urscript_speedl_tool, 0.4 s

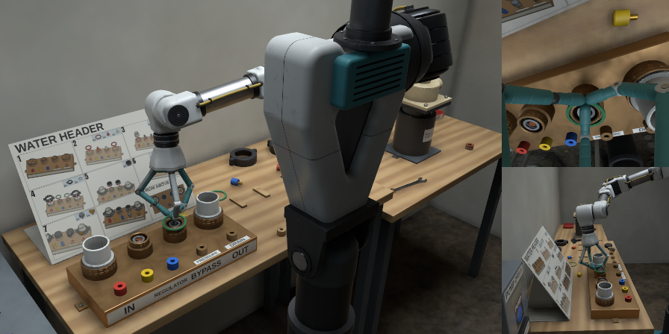R -185 722 1054, 3 98 -19, 99 -5 -13, 3, tips 0 -7 166, 6 3 167, -8 4 167. Base. Camera 787, 1 47 88, 100 -1 0

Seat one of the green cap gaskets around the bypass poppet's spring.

speedl(in_tool([-0.011, 0.004, -0.030, 0.03, 0.08, -0.14]), a=5)
rq_move(189)
set_thumb([0.000, -0.047, 0.003])
set_index([0.043, 0.023, 0.004])
set_middle([-0.040, 0.023, 0.005])
set_base([0.000, 0.000, 0.000])
